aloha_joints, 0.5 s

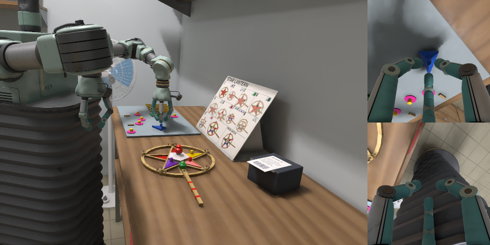R joints 99 20 -85 143 -113 107 61, 267 -61 149, 0 0 -100, -89 -46 0, 31, tips 0 -24 147, 20 12 146, -21 12 146. L joints 110 74 -121 123 -119 92 -57, 370 382 62, 0 0 -100, 21 -98 0, 25, tips 0 20 147, 18 -10 147, -17 -10 146. Torso joints 310. Base. Camera 698 -838 418, -17 94 -28, 98 20 6
[1.927, 1.293, -2.118, 2.153, -2.085, 1.607, -0.998, 0.17, 0.000, 0.020, 0.147, 0.018, -0.010, 0.147, -0.017, -0.010, 0.146, 1.719, 0.342, -1.489, 2.487, -1.980, 1.871, 1.072, 0.22, 0.000, -0.024, 0.147, 0.020, 0.012, 0.146, -0.021, 0.012, 0.146, 0.310, 0.000, 0.000, 0.000]

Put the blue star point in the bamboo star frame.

[1.871, 1.286, -2.125, 2.146, -2.107, 1.550, -0.965, 0.14, 0.000, 0.018, 0.146, 0.016, -0.009, 0.146, -0.016, -0.009, 0.146, 1.719, 0.340, -1.488, 2.488, -1.980, 1.872, 1.073, 0.22, 0.000, -0.024, 0.147, 0.020, 0.012, 0.146, -0.020, 0.012, 0.146, 0.310, 0.000, 0.000, 0.000]
